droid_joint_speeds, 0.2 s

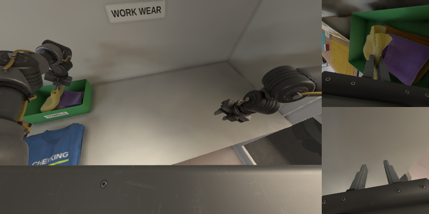R joints 111 56 -126 143 -60 -22 19, 396 -312 181, 29 11 -95, -47 -85 -24, 41. L joints 90 34 -121 35 -77 -17 -75, 610 661 171, -4 67 -74, 16 -73 -67, 8. Torso joints 765. Base. Head 0 56. Camera 121 1 669, 56 0 -83, 0 -100 0

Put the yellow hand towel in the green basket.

[0.01, -0.01, 0.00, 0.02, -0.01, -0.01, 0.03, 0.63, -0.10, -0.11, 0.00, -0.06, 0.00, -0.03, 0.08, 0.95, 0.000, 0.000, 0.000, 0.00, 0.00, 0.00]
